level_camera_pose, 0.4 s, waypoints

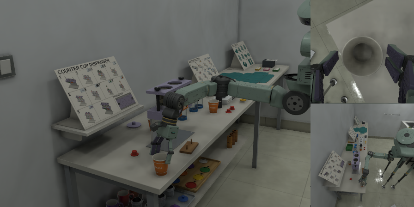R -2 606 1198, -26 95 -17, -53 0 85, 90. Base. Camera 682, -1 29 96, 100 4 0
R500652550474595483447500585090 B500500500

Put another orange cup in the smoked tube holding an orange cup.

R499651550474595483447500585061
